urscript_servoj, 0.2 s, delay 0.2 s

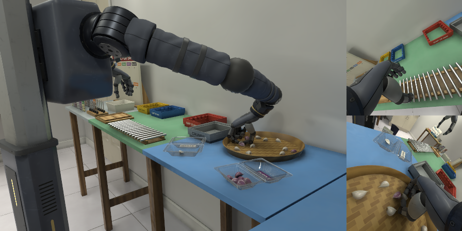R joints 56 47 -70 56 112 -81 -107, 524 -339 0, 0 0 -100, -26 97 0, 5, tips 17 31 107, 18 60 108, 6 43 74, -10 40 66, -22 39 60. L joints 80 69 -88 142 46 -78 78, 419 220 185, 0 0 -100, -100 0 0, 60, tips 15 -10 124, 21 -84 125, 4 -84 125, -12 -85 122, -27 -87 109. Torso joints 697. Camera -387 -807 352, 73 65 -22, 66 -75 -5
servoj([0.9785, 0.8287, -1.2230, 0.9846, 1.9500, -1.4083, -1.8592]) # right
rq_move(240) # right
set_thumb([0.017, 0.031, 0.107]) # right
set_index([0.018, 0.060, 0.108]) # right
set_middle([0.006, 0.043, 0.074]) # right
set_ring([-0.010, 0.040, 0.066]) # right
set_little([-0.022, 0.039, 0.060]) # right
servoj([1.3920, 1.1999, -1.5415, 2.4723, 0.7955, -1.3665, 1.3545]) # left
rq_move(97) # left
set_thumb([0.015, -0.010, 0.124]) # left
set_index([0.021, -0.084, 0.125]) # left
set_middle([0.004, -0.084, 0.125]) # left
set_ring([-0.012, -0.085, 0.122]) # left
set_little([-0.027, -0.087, 0.109]) # left
set_torso([0.697])

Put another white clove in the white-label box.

servoj([0.9759, 0.8267, -1.2245, 0.9776, 1.9478, -1.4072, -1.8639]) # right
rq_move(253) # right
set_thumb([0.018, 0.033, 0.104]) # right
set_index([0.019, 0.056, 0.106]) # right
set_middle([0.006, 0.043, 0.071]) # right
set_ring([-0.010, 0.040, 0.063]) # right
set_little([-0.021, 0.039, 0.058]) # right
servoj([1.3929, 1.1978, -1.5408, 2.4714, 0.7972, -1.3683, 1.3545]) # left
set_thumb([0.015, -0.009, 0.124]) # left
set_index([0.021, -0.085, 0.125]) # left
